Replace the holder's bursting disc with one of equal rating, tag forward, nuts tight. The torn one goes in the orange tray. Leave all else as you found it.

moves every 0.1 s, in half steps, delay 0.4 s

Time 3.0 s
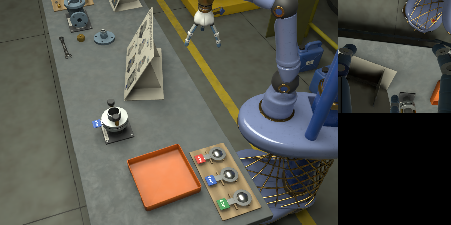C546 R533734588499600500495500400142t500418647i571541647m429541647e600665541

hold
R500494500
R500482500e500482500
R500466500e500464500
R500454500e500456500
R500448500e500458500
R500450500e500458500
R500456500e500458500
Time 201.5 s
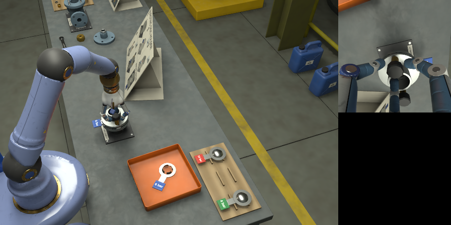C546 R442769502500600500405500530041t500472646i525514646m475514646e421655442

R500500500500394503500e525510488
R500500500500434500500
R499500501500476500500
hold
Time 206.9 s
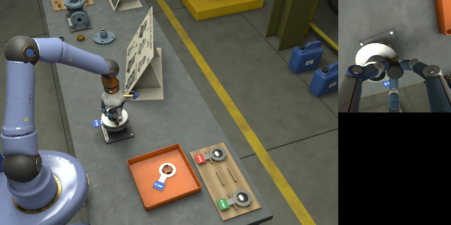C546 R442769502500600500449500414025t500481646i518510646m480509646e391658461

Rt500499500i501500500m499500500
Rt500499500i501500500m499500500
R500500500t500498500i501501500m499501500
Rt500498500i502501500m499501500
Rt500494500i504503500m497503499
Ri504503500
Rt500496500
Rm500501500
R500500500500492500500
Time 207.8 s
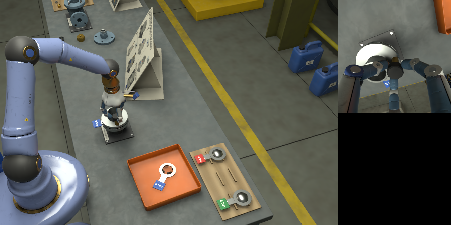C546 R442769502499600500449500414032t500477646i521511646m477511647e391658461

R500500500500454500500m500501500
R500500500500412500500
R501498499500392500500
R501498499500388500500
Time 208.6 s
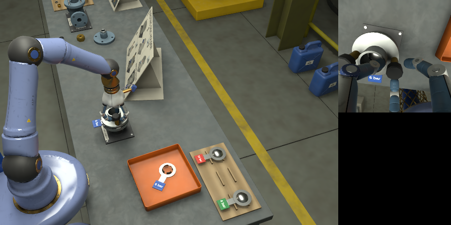C546 R442769502500600500521500402041t500472646i524514646m475514646e396656458

R500498500500388500500
R499498499500388503500
R501500499500388503500
R501500499501388501500
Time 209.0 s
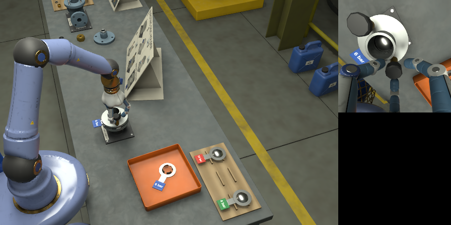C546 R442769502500600500587500450041t500472646i524514646m475514646e402654454

R500500500500386500500
R500498500500386500500
R500498500500388503500
R500500500500388503500
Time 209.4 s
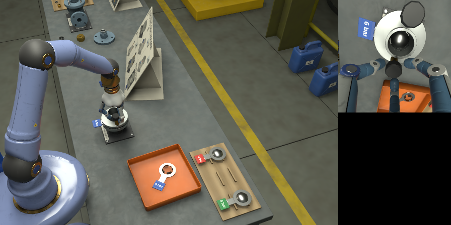C546 R442769502500600500598500521041t500472646i524514646m475514646e406654451

R500500500501388501500e516500491
R500500500500388500500
R500498500500388500500
R500500500499388501500
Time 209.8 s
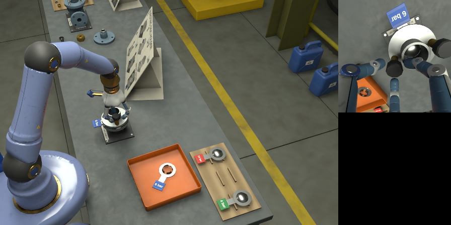C546 R442769502499600500550500587041t500472646i524514646m475514646e410653448

R500500500500386503500
R500500500500386503500
R500500500500388500500
R500500500500388500500
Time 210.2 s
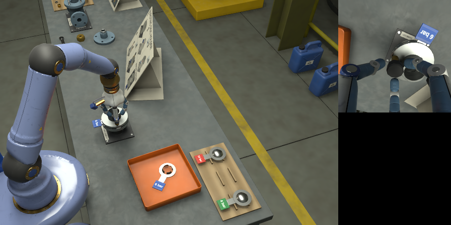C546 R442769502500600500469500595041t500472646i524514646m475514646e414653446

R500498500501388501500
R500498500500388503500
R500500500499388501500
R500500500500386500500
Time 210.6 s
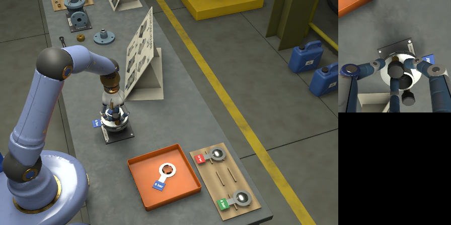C546 R442769502500600500409500540041t500472646i524514646m475514646e420654443

R500500500501386501500
R499500499500394503500
R500500500501434501500
hold
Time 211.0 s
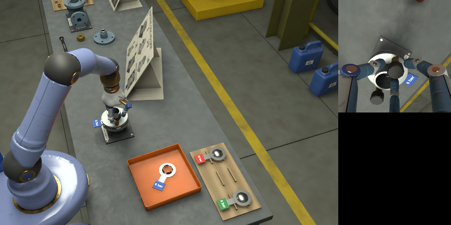C546 R442768502500600499409500459041t500472646i524514646m475514646e425656440

R500498500500498500500
hold
R500500500
R500500500500500500500
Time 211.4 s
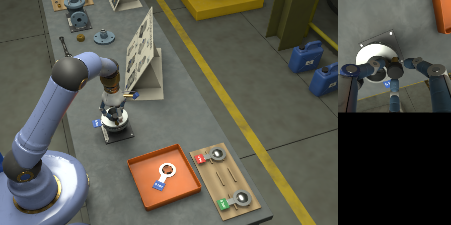C546 R442768502500600500449500414041t500472646i524514646m475514646e431658437

hold
Rt500505500i496498500m504498500
hold
Rt500505500i496498500
Rt500505500i496498500m504498500
Rt500505500i496498500m504498500
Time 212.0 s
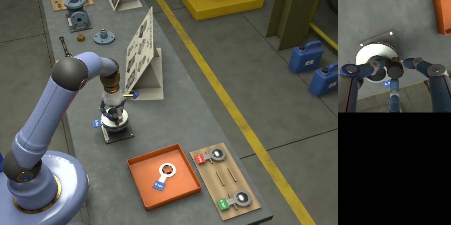C546 R442768502500600500449500414039t500473646i524513646m476514646e431658437

Rt500505500i499499500m499500500
Rt500503499i496498498m504497498
Rt500509496i487493494m513492494
Rt500511494i484491492m517490492
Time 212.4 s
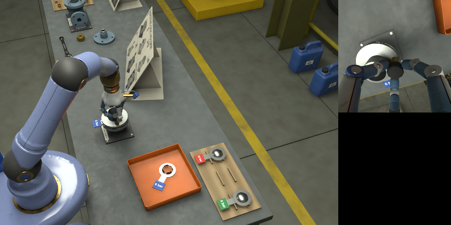C546 R442768502500600500449500414030t500479647i520511647m479512647e431658437

Rm516491492
R499500499500524500500m515492493
R499500499500570500500
R500498500501602499500
R500498500500612497500t500512495i484493492m515491493
R500500500499612499500t500513494i481492491m517490491
